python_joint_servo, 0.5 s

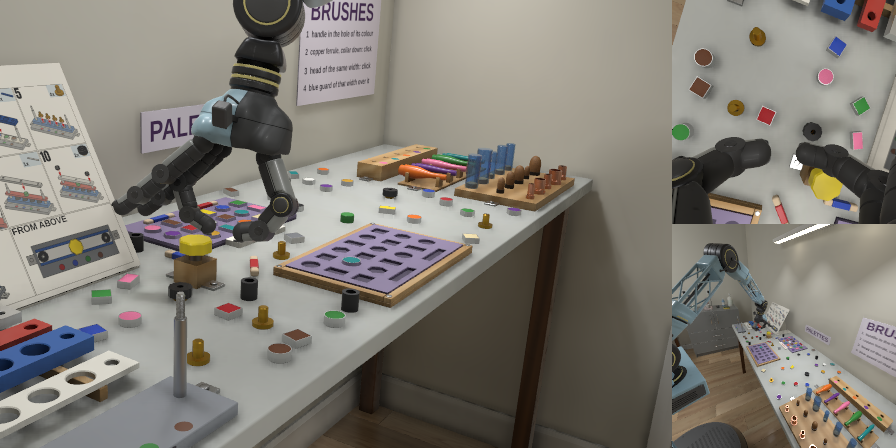R joints -17 44 5 88 15 37 13, 789 330 87, 10 26 -96, 99 -7 8, 23, tips 0 -25 158, 30 122 159, 0 22 160, -30 122 159. Torso joints 450. Camera 489 1177 375, 18 -94 -29, -98 -21 6
arm.servo_j([-0.292, 0.773, 0.088, 1.544, 0.256, 0.654, 0.221])
arm.gripper.move(0.023)
arm.move_thumb(0.000, -0.025, 0.158)
arm.move_index(0.030, 0.122, 0.159)
arm.move_middle(0.000, 0.022, 0.160)
arm.move_ring(-0.030, 0.122, 0.159)
torso.move(0.450)

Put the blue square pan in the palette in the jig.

arm.servo_j([-0.480, 0.919, -0.060, 1.331, 0.326, 0.592, 0.633])
arm.gripper.move(0.024)
arm.move_thumb(0.000, -0.024, 0.157)
arm.move_index(0.030, 0.126, 0.156)
arm.move_middle(0.000, 0.021, 0.160)
arm.move_ring(-0.030, 0.126, 0.156)
